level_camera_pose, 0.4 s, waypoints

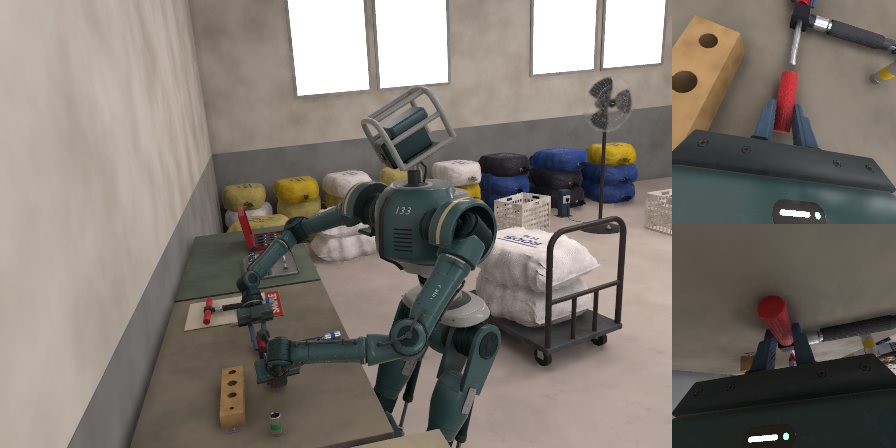R -298 729 1381, 19 79 -58, 95 1 32, 23. L -230 726 1179, -23 72 66, 95 0 33, 23. Base. Camera 747, -2 25 97, 100 9 0
R426682595519579442595501532023 L443682545477572566595500533023 B500500500

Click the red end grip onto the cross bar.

R426683595519580443595500532000 L442683545477572565595501532000
